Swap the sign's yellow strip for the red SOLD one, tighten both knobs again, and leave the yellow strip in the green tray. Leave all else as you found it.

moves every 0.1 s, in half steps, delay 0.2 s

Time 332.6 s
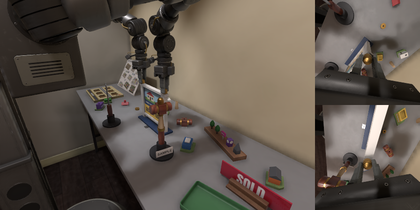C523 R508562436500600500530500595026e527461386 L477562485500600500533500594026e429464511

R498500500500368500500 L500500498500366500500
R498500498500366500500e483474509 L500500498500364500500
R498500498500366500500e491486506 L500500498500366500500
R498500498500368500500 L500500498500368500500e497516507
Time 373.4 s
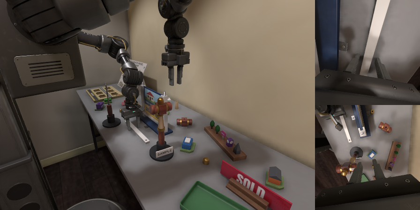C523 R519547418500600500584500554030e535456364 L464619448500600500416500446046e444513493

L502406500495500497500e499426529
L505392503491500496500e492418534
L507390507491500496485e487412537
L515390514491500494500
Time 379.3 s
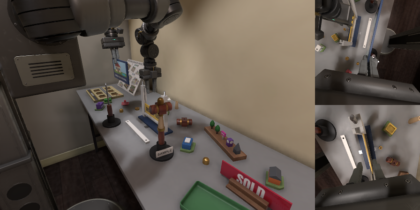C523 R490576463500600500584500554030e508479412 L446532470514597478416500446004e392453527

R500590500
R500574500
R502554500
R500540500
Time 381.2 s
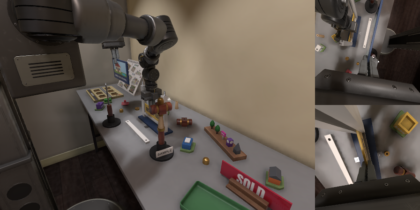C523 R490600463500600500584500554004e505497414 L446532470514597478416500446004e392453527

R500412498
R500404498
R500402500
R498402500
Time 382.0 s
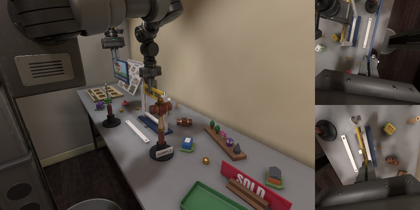C523 R490567463500600500584500554004e509474411 L446532470514597478416500446004e392453527

R510400486e502428475
R528416462498498502500e514422457
R547436436494496503500e533432437
R562456415493494505500e549452424
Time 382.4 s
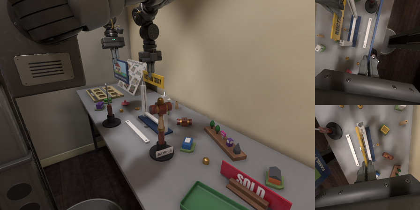C523 R491547462500600500584500554004e509460407 L446532470514597478416500446004e393453527

R568466408493494505500e556468416
R570472406493496505500e551474415
R568472406493496505500e546476416
R566470408493494505500e539476415
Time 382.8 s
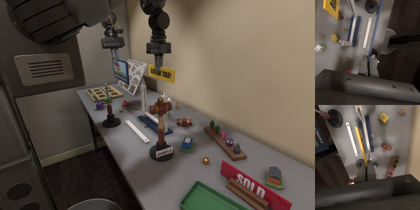C523 R503538446497600497582504557004e517449393 L446532470514597478416500446004e392453527

R566470408495494505500e535476414
R566470408495494505500e522468419
R566472406493496505500e512462421
R564476405493496505500e510468423
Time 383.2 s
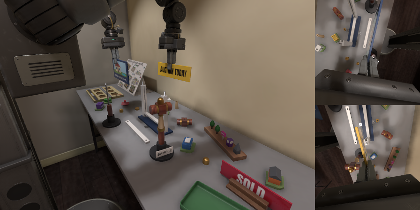C523 R516533427494600493580510560004e526445376 L446532470514597478416500446004e392453527

R561484403493496505500e514482422
R556494398493494505500e518494421
R550506395493494505500e518502421
R541520393495494505500e518510423
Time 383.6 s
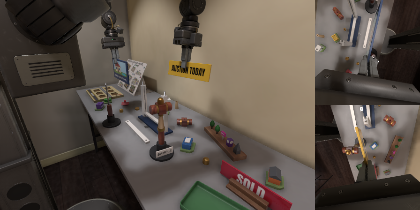C523 R529529408490599488577515562004e528439360 L446532470514597478416500446004e392453527

R537532391495496505500e518518421
R525542394495494505500e517526428
R518550397493494505500e518532432
R510558399493494505500e520544431
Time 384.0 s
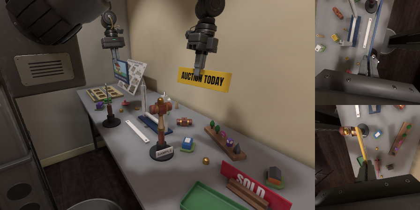C523 R537533388486598485574520564004e532441344 L446532470514597478416500446004e393453527

R508564401493496505500
R508566401495496505500
R506564401495494507500
R506564401495494507500
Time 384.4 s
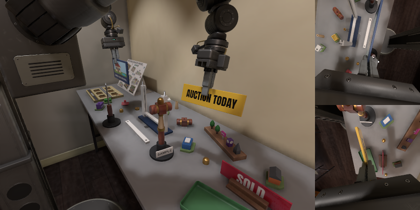C523 R539545368483597480571526566004e536449330 L446532470514597478416500446004e392453527

R506564401495494505500
R507564403495496505500
R507564403495496505500
R505566404493496505500e498556445
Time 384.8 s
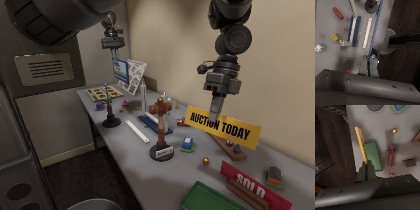C523 R540558349480595476567531568004e537458317 L446532470514597478416500446004e392453527

R505568404493494505500
R504578412495494505500e496562458
R504588424495494507500e498572470
R504594446495496507500e504580489
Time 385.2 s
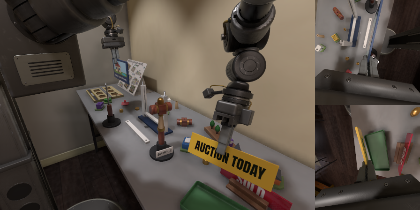C523 R541571330477593472563537568004e537468307 L446532470514597478416500446004e393453527

R503594461495496505500e507572507
R500580480496496503500e511554516
R499556492e506540513
R500528500
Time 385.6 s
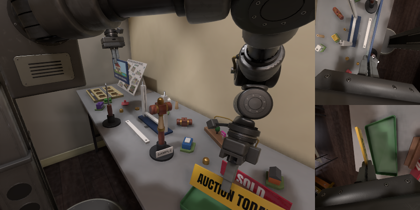C523 R542591319473591468559542569004e538485305 L446532470514597478416500446004e392453527

R500508500500500500500
hold
R498498500
hold
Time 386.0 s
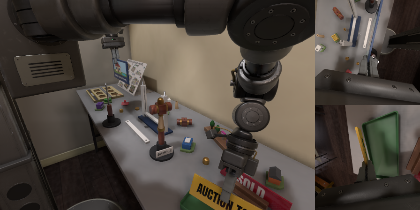C523 R542595319473591467559542569004e538488306 L446532470514597478416500446004e392453527

R498508502
R498522500
R498540500e499532506
R498556500e500546510
R498562500e498554509
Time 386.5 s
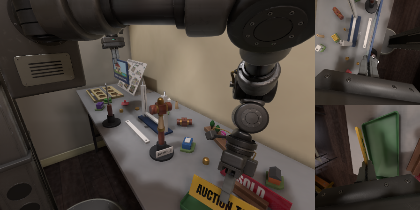C523 R541597319473591467558543569004e538491307 L446532470514597478416500446004e393453527

R498554500e498544511
R498538500e497530507
R500524500
R500514500
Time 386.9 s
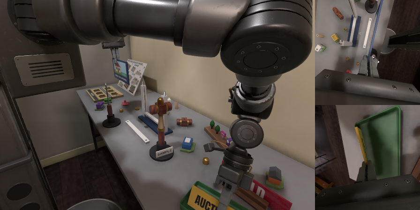C523 R541608319473590467558543569004e538500309 L446532470514597478416500446004e393453527

R500506500
hold
hold
R500500502500500500526
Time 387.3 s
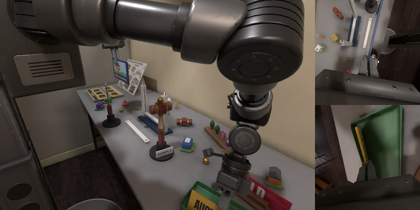C523 R541611319473591467558542569004e538501310 L446532470514597478416500446004e393453527

R503500504
R508506511
R515514517
R518520521
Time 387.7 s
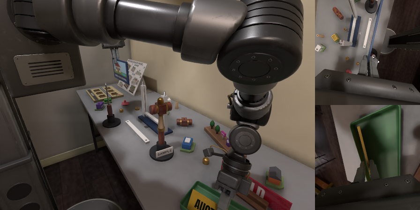C523 R541611320473591467558542569021e538501310 L446532470514597478416500446004e393453527

R516522519
R518516521
R521504525
R518484523
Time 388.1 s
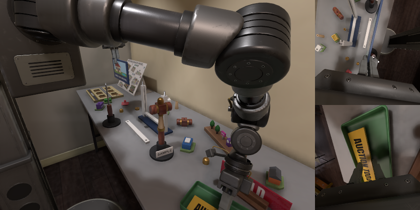C523 R544615323473590467558543569030e539504316 L446532470514597478416500446004e393453527

R516464519502502498500
R513440516505504495500
R515424516508506490500
R522408518511510484500
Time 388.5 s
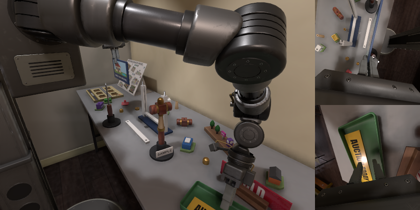C523 R548611328473591468559542569030e540503320 L446532470514597478416500446004e393453527

R533402524517512481506
R553406533518514478500e489438451
R570424540521514480500
R586458549519516480500
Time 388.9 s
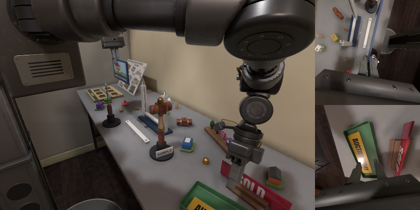C523 R555591333483597480569526568036e538489306 L446532470514597478416500446004e393453527

R590492548521516480500
R572540540521514480500
R545574522519512482500
R518580509512508490500
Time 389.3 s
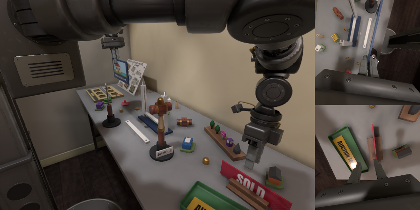C523 R570587341494600493577509563036e538487307 L446532470514597478416500446004e392453527

R504560501
R500530502
hold
hold
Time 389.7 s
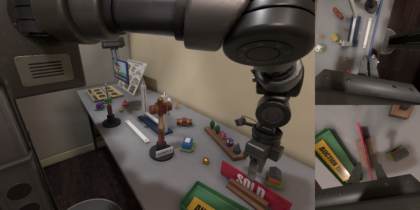C523 R574600342500600500580500560036e538494307 L446532470514597478416500446004e392453527

hold
hold
hold
R493512505
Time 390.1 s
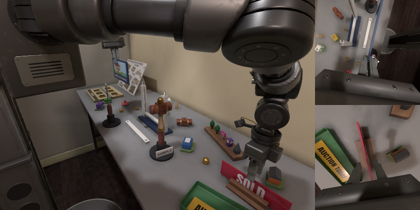C523 R574600343500600500580500560036e538495308 L446532470514597478416500446004e392453527

R486522513
R484534515
R488538514
R494536509
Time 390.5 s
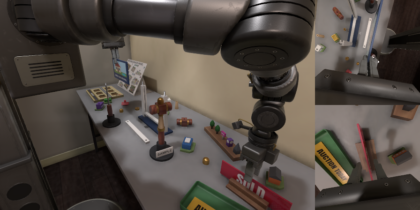C523 R572603344500600500580500560036e538496308 L446532470514597478416500446004e392453527

R495528505
R498514500
hold
hold
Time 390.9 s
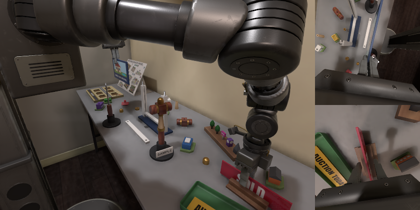C523 R571609346500600500580500560036e538500311 L446532470514597478416500446004e392453527

R500500500500500500464
hold
hold
hold
hold
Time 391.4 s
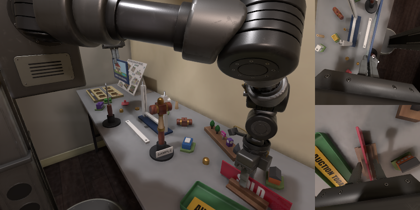C523 R571610346500600500580500560019e538501311 L446532470514597478416500446004e392453527

hold
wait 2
R500480500e502480498
R500460500
R500438500
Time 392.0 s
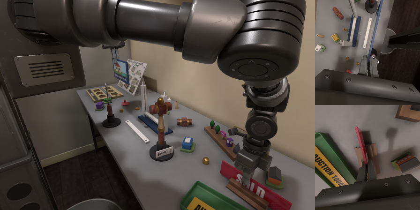C523 R571610346500600500580500560004e538501311 L446532470514597478416500446004e392453527

R496430501
R493412507500502500500
R487398519
R476394535
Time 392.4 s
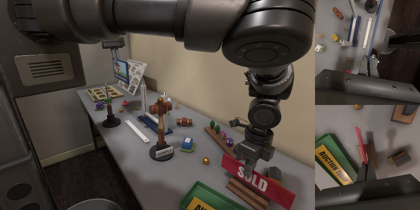C523 R571600346500600500580500560004e538494308 L446532470514597478416500446004e393453527

R465402551500500502500
R452418568
R444434582500502502500e512466530
R439446587500502502500e513458550
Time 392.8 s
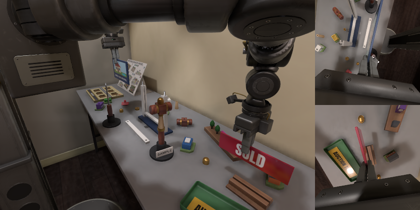C523 R566578353500600501581499559004e538484306 L446532470514597478416500446004e393453527

R437452591e515456560
R437456589e514462565
R435454591502502502500e511458571
R435456591e508456576
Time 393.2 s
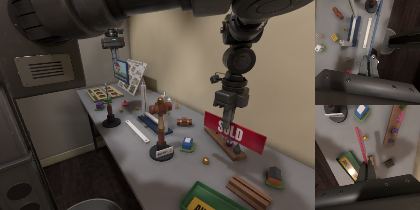C523 R554568370500600501581500558004e541476316 L446532470514597478416500446004e393453527

R437456591e505456580
R437460591e503466581
R436460593502500502500e496460588
R435464591e489454594
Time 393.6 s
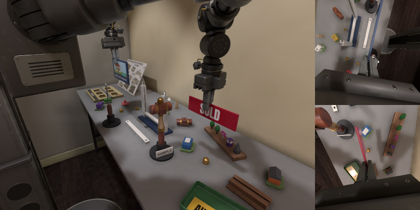C523 R543560385499600502582500557004e542470328 L446532470514597478416500446004e393453527

R434464594500502502500e485456596
R432470594e483470597
R434472594502502502500e479480595
R434476596
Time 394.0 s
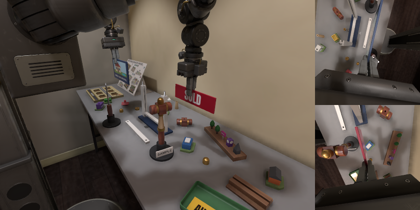C523 R529552406499600502583500556004e539460351 L446532470514597478416500446004e393453527

R436478593
R434482594
R432482596
R433482598502502500500e452490594
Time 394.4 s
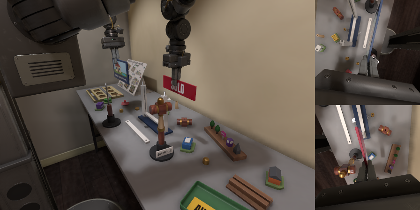C523 R518548422498600503583500556004e536458365 L446532470514597478416500446004e393453527

R431482598e444488594
R434482594502502502500e441490588
R432484594
R434494594
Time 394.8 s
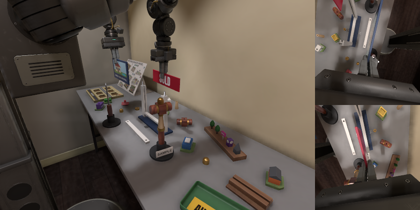C523 R503544444498600503583500555004e523456389 L446532470514597478416500446004e393453527

R439512587
R460536560502502500500
R479556530
R497558507
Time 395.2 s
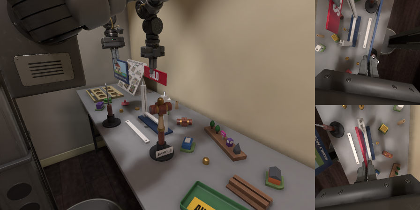C523 R492544459497600504584500555004e514457401 L446532470514597478416500446004e393453527

R502548498
R504526497
hold
hold
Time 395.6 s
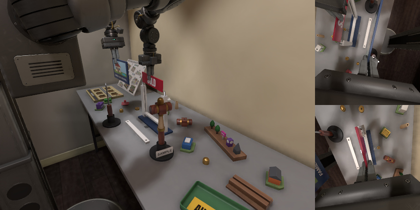C523 R490554463497600504584500554004e512465406 L446532470514597478416500446004e392453527

hold
hold
hold
hold
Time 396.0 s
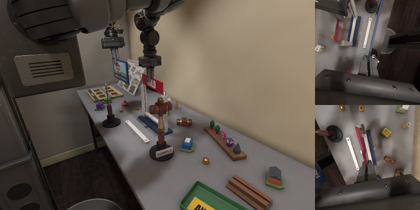C523 R490555464497600505584500554004e512466406 L446532470514597478416500446004e393453527

R502498498
hold
hold
hold
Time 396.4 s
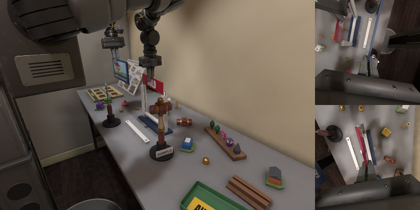C523 R490555463497600505584500554004e512466406 L446532470514597478416500446004e393453527

R500508500
R502516500
R504518497
R503514495e500500500
R501514496498500500500e498504502
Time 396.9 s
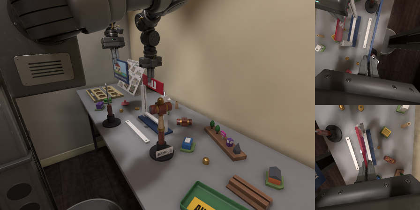C523 R490557463497600505584500554004e512467406 L446532470514597478416500446004e393453527

R500514498498500498500e493504507
R500518500495500497500
R498520500493500495500
R498516500
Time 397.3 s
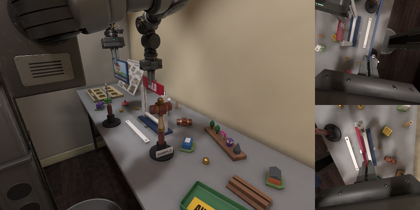C523 R490560463497600504584500554004e512468406 L446532470514597478416500446004e392453527

hold
hold
hold
hold
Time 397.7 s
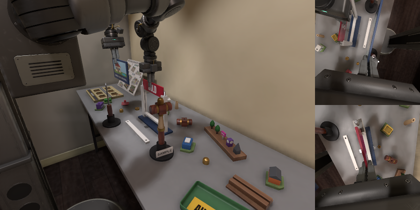C523 R490563463499600501584500554004e510469409 L446532470514597478416500446004e393453527

hold
R498498500
hold
hold
hold
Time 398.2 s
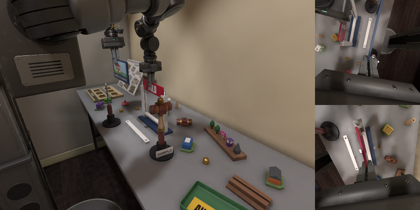C523 R490563463499600501584500554004e510469409 L446532470514597478416500446004e393453527

R498518500498500498500
R498540500
R498564500
R498578500
R498590500
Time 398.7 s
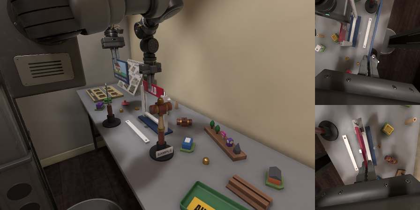C523 R490566463501600500584500554004e509472410 L446532470514597478416500446004e393453527

R498592500
R498592500
R498588500e484560513
R498578500
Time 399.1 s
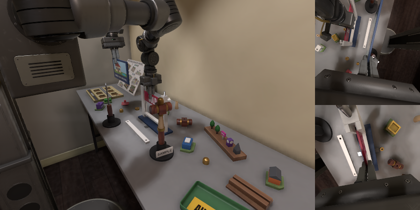C523 R490582463500600500584500554004e508484412 L446532470514597478416500446004e393453527

R500560500
R500542500
R500526500
R498514500
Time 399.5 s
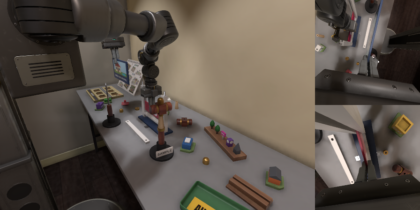C523 R490597463500600500584500554004e505495414 L446532470514597478416500446004e393453527

hold
hold
hold
R500504500500500500526
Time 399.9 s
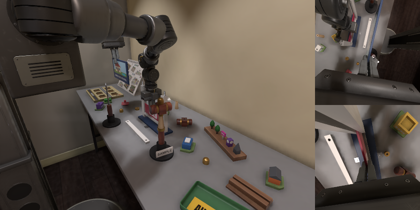C523 R490601463500600500584500554004e504497414 L446532470514597478416500446004e392453527

hold
hold
hold
hold
hold
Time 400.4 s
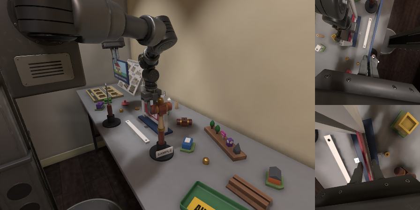C523 R490601464500600500584500554030e504498414 L446532470514597478416500446004e392453527

R500488498
R500470498
R500440500
R500412500
